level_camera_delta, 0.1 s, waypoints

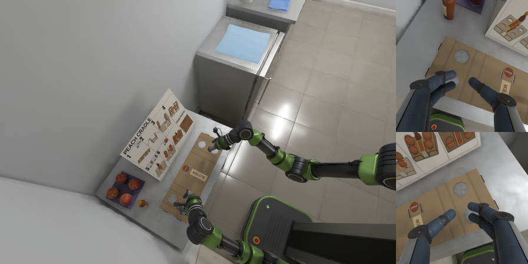R 42 953 378, -42 88 22, 70 16 69, 22, tips 0 -20 146, 12 19 147, -12 19 147. L -107 949 84, -42 88 21, 19 -14 97, 22, tips 0 20 146, 12 -19 146, -12 -19 146. Base. Camera 1036, -4 90 44, 100 4 0

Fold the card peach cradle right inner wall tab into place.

R500500500500500499501t500500500i500500500m500500500 L498506502502498499501t500500500i500499500m500499500 B500500500
